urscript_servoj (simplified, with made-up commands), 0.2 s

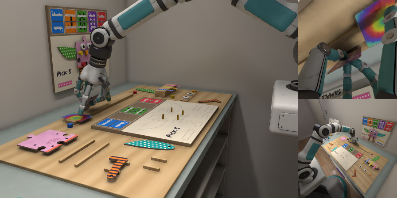R joints -9 49 72 -2 43 7, 788 103 51, 29 1 -96, 95 5 29, 11, tips 0 -13 139, 98 -32 141, 9 12 141, -8 11 141, -95 -31 143. Torso joints 642. Base. Camera 171 903 336, 40 -88 -27, -91 -42 0
servoj([-0.1488, 0.8489, 1.2517, -0.0417, 0.7419, 0.1186])
rq_move(237)
set_thumb([0.000, -0.013, 0.139])
set_index([0.098, -0.032, 0.141])
set_middle([0.009, 0.012, 0.141])
set_ring([-0.008, 0.011, 0.141])
set_little([-0.095, -0.031, 0.143])
set_torso([0.642])
set_base([0.000, 0.000, 0.0000])

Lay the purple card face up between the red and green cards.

servoj([-0.1494, 0.8476, 1.2528, -0.0426, 0.7417, 0.1194])
rq_move(209)
set_thumb([0.000, -0.023, 0.147])
set_index([0.113, -0.037, 0.129])
set_middle([0.013, 0.018, 0.147])
set_ring([-0.012, 0.017, 0.147])
set_little([-0.113, -0.036, 0.129])
